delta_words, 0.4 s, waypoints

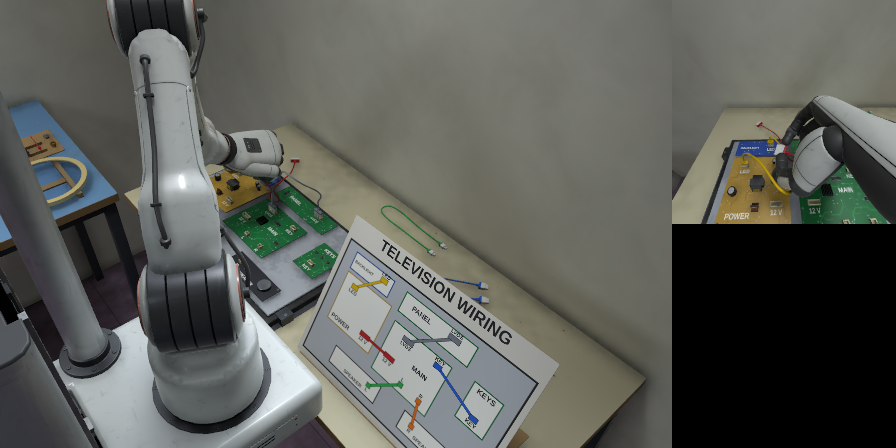R -195 848 1144, -17 84 51, 94 -2 35, 8, tips 24 45 155, 25 84 157, 9 64 89, -15 61 80, -31 60 72. Base. Camera 967, 0 67 74, 100 0 0

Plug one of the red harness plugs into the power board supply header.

R left 53 down 48 near 27 tipnear 1 ccw 16 close 8t500506498i501493497m500500500r500500500l501500500 B500500500
